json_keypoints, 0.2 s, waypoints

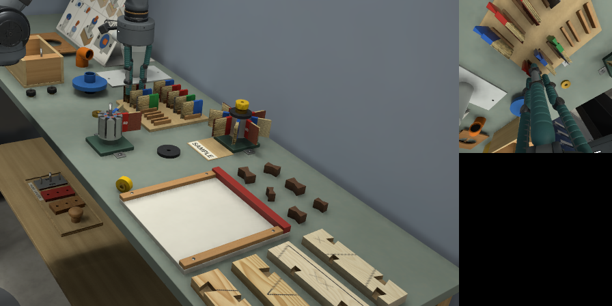R 581 49 53, 0 0 -100, -2 -100 0, 30. Base. Camera -134 -1292 685, 56 68 -47, 81 -58 12
{"arm": {"points": [581.2, 49.4, 173.1, 581.5, 74.0, 53.1, 580.6, 24.5, 53.1]}, "base": [0.0, 0.0, 0.000]}

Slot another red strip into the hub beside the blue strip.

{"arm": {"points": [580.9, 49.4, 169.2, 581.4, 63.6, 49.2, 580.8, 34.9, 49.2]}, "base": [0.0, -0.1, 0.000]}
